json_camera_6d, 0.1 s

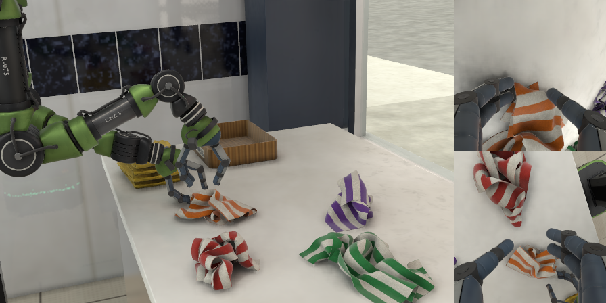R -56 64 1360, 4 94 35, -99 -1 12, 45, tips 0 -32 146, 12 30 147, -12 31 147. L -94 115 1668, 59 75 30, 80 -59 -9, 44, tips 0 31 145, 12 -30 146, -12 -30 147. Base. Camera 644, -5 -95 -30
{"right": {"position": [-0.056, 0.064, 1.360], "rotation": [-0.116, 0.351, -0.929, -0.993, -0.008, 0.121], "gripper": 0.045, "thumb": [0.000, -0.032, 0.146], "index": [0.012, 0.030, 0.147], "middle": [-0.012, 0.031, 0.147]}, "left": {"position": [-0.094, 0.115, 1.668], "rotation": [-0.113, -0.297, 0.948, 0.801, -0.592, -0.091], "gripper": 0.044, "thumb": [0.000, 0.031, 0.145], "index": [0.012, -0.030, 0.146], "middle": [-0.012, -0.030, 0.147]}, "base": [0.000, 0.000, 0.000]}

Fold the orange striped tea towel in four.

{"right": {"position": [-0.056, 0.064, 1.360], "rotation": [-0.116, 0.351, -0.929, -0.993, -0.008, 0.121], "gripper": 0.045, "thumb": [0.000, -0.031, 0.145], "index": [0.012, 0.031, 0.147], "middle": [-0.012, 0.031, 0.146]}, "left": {"position": [-0.084, 0.114, 1.670], "rotation": [-0.113, -0.297, 0.948, 0.791, -0.605, -0.095], "gripper": 0.044, "thumb": [0.000, 0.031, 0.145], "index": [0.012, -0.030, 0.146], "middle": [-0.012, -0.030, 0.146]}, "base": [0.000, 0.000, 0.000]}
